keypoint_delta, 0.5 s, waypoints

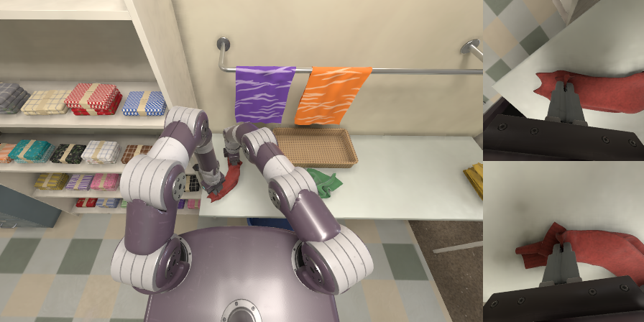R -37 847 531, 1 100 2, 13 1 -99, 4. L -120 847 374, 0 100 0, 72 0 69, 3. Base. Head 0 57. Camera 876, 0 84 54, 100 0 0

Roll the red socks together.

R499506501499501502500500493 L500506500503500503497500497 B500500500
